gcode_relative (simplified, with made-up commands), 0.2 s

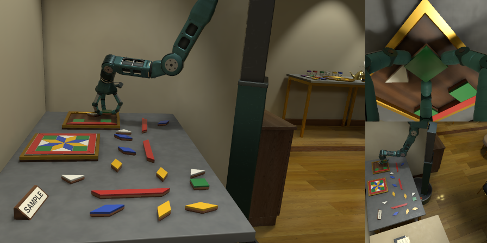R 524 6 30, 0 -1 -100, -65 76 -1, 49, tips 0 -33 143, 28 16 142, -29 17 141. Base. Camera -149 1350 419, 22 -94 -27, -97 -24 7

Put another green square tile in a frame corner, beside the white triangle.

G91 G1 X0.0 Y0.1 Z-8.4 A0.0 B0.0 C0.0 S34.4
